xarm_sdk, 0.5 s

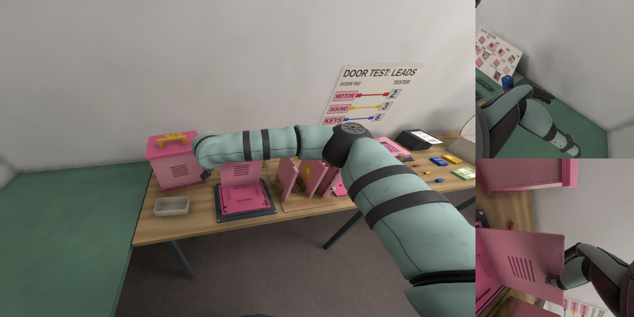R 580 -109 159, 8 -67 -74, 100 7 4, 0, tips 10 33 104, 21 46 106, 2 46 105. L 362 442 410, 73 47 -50, 66 -67 33, 81, tips 13 10 103, 18 -89 104, 3 -89 105. Base. Head -10 32. Camera 171 -14 529, 73 -15 -66, -17 -98 3
right.set_servo_cartesian([580.0, -109.5, 158.9, 176.7, 42.3, 91.5])
right.set_gripper_position(4)
right.move_thumb(10.5, 33.0, 104.5)
right.move_index(21.3, 46.1, 105.9)
right.move_middle(1.6, 45.9, 105.4)
left.set_servo_cartesian([362.3, 441.9, 410.3, 146.4, -52.8, 72.6])
left.set_gripper_position(850)
left.move_thumb(12.7, 10.3, 103.3)
left.move_index(17.8, -89.0, 104.3)
left.move_middle(3.4, -89.5, 105.3)
base.move(0.0, 0.0, 0.0)
head.move(-10.0, 31.9)

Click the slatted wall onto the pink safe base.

right.set_servo_cartesian([579.9, -111.4, 156.0, 176.9, 42.3, 91.6])
right.set_gripper_position(228)
right.move_thumb(12.3, 21.6, 104.5)
right.move_index(20.2, 56.5, 105.8)
right.move_middle(2.0, 58.0, 105.4)
left.set_servo_cartesian([363.1, 441.3, 410.1, 146.5, -52.9, 72.5])
base.move(-0.1, 0.2, 0.0)
